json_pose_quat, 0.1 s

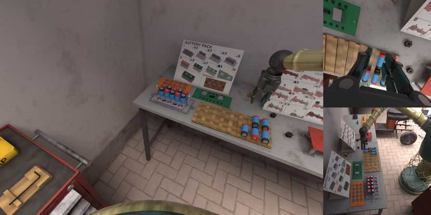R 846 -356 143, 8 -2 -100, -24 -97 0, 36. Base. Camera 131 16 667, 71 16 -68, 21 -98 0
{"arm": {"position": [0.846, -0.356, 0.143], "rotation": [0.006, 0.992, -0.123, 0.039], "gripper": 0.036}, "base": [0.000, 0.000, 0.000]}

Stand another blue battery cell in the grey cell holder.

{"arm": {"position": [0.844, -0.383, 0.108], "rotation": [0.000, 0.993, -0.117, -0.021]}}
